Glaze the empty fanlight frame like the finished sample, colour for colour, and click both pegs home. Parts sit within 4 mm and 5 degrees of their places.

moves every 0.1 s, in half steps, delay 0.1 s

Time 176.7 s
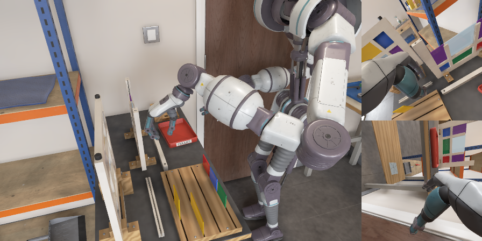C532 R542699605456568558421502438119t521486652i530630654m506630654e694644621 L478647459500600501597499522031t521468654i530416655m506416654e595614396

L480572422
L480570424500496500500
L480570424
L478570424
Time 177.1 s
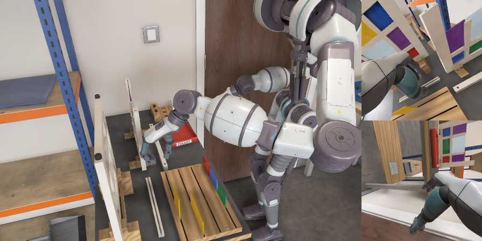C532 R542699605456568558421502438119t521486652i530630654m506630654e694644621 L473662442501600502597499524031t521468654i530416655m506416654e601614394

L478572424498498502500
L480572426e508502498
L483572438498498500500
L487566452
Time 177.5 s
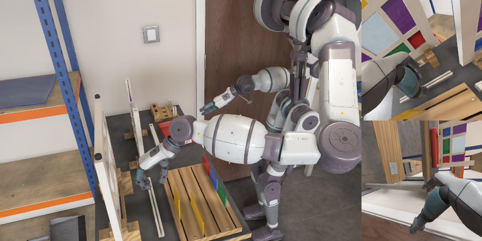C532 R542699605456568558421502438119t521486652i530630654m506630654e694644621 L469678426501600501597499525031t521468654i530416655m506416654e603615394

L492556476
L498542492
L500524500
L500510500
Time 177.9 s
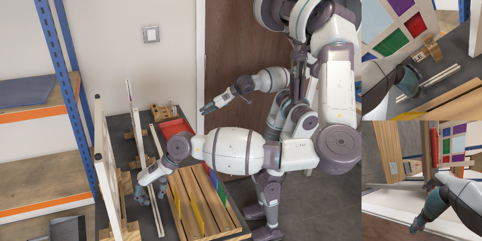C532 R542699605456568558421502438119t521486652i530630654m506630654e694644621 L468687423501600501597499526031t521468654i530416655m506416654e603618396

hold
L500502502
hold
hold
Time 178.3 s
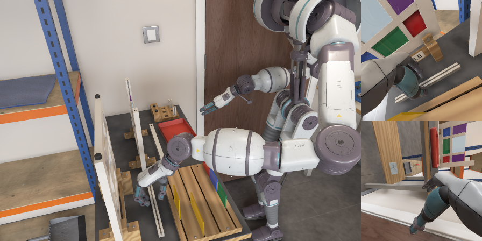C532 R542699605456568558421502438119t521486652i530630654m506630654e694644621 L468687423501600500597499526031t521468654i530416655m506416654e603618396

hold
L500512500500498502500
L500522498
L500528498
L500522498
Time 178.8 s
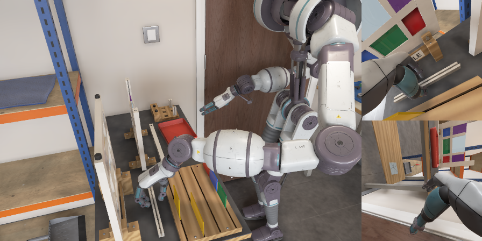C532 R542699605456568558421502438119t521486652i530630654m506630654e694644621 L468690422500600500596500526031t521468654i530416655m506416654e604620397

L500516500
hold
hold
hold
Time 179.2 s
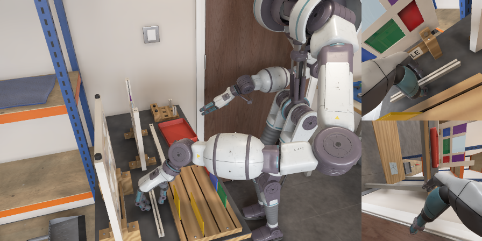C532 R542699605456568558421502438119t521486652i530630654m506630654e694645621 L468693422500600500596500526031t521468654i530417655m506416654e604621398

Lt500489500i500507500m500508500
Lt501482499i500509500m500510500
Lt501481498i500510499
Lt501486498i500507499
Lt502478494i500509498m500506499
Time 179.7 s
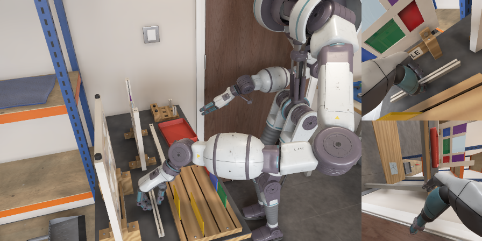C532 R542699605456568558421502438119t521486652i530630654m506630654e694644621 L468693422500600500596500526015t522457654i530422655m506422655e604621398

Lt502472491i500512497m500509498
Lt502471490i500516495m501513496
L500502500t501471490i499518494m501516494
Lt501471489i499518494m501517493
